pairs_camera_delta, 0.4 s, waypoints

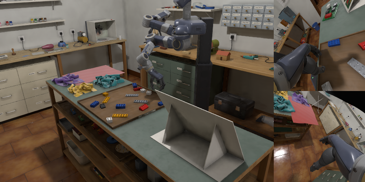R 189 -566 2314, 5 92 39, -99 -1 14, 96, tips 15 -12 123, 21 106 124, 4 106 125, -13 107 122, -28 104 102. L 144 -19 1622, 5 92 38, -88 -14 45, 43, tips 15 -18 124, 24 -76 125, 7 -76 125, -10 -41 66, -21 -39 59. Base. Camera 707, -5 -92 -39

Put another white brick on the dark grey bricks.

R: position x=+0 y=+0 z=+0 rotation rx=-0.1 ry=+0.0 rz=+0.0 thumb thumb_x=+0 thumb_y=+0 thumb_z=+0 | L: position x=-53 y=-19 z=+79 rotation rx=+0.2 ry=-5.8 rz=-2.1 grip=+1 thumb thumb_x=+0 thumb_y=+0 thumb_z=+0 index index_x=+0 index_y=+0 index_z=+0 middle middle_x=+0 middle_y=+0 middle_z=+0 ring ring_x=+0 ring_y=+0 ring_z=-1 little little_x=+0 little_y=+0 little_z=+0
